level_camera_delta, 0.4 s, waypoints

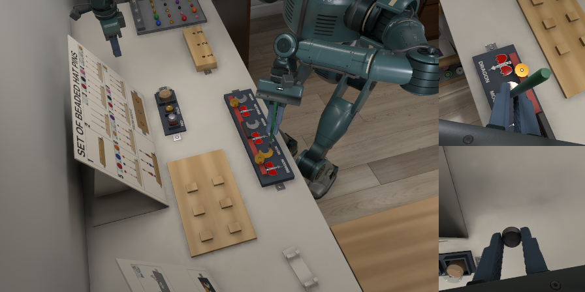R -341 724 975, -1 100 -1, -37 0 93, 24. L 114 740 650, -18 81 -56, -95 0 30, 7. Base. Camera 843, -2 78 63, 100 3 0

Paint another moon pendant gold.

R500500499500500500494 L498501491500500500493 B500500500
